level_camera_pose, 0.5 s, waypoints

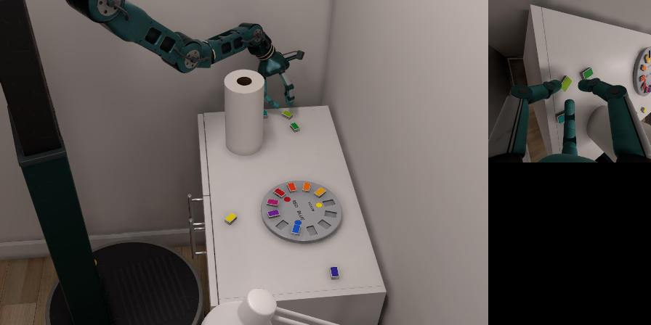R 128 1204 1546, 33 82 -47, -47 -29 -83, 32, tips 0 -24 152, 21 12 152, -21 12 152. Base. Camera 1255, 0 69 73, 100 0 0
R532801636533582453453471417032t500500500i500500500m500500500 B500500500

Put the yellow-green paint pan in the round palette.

R535808632534582453454471416032t500499499
